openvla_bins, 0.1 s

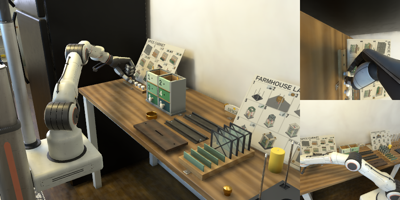R -116 -131 1984, 64 77 -3, 47 -36 81, 4, tips 21 48 176, 23 86 178, 9 62 96, -14 57 86, -30 57 77. Base. Camera 694, -2 -92 -39

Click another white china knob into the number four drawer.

128 128 128 128 128 128 0 128 128 128 128 128 128 128 128 128 128 128 128 128 128 128 128 128 128
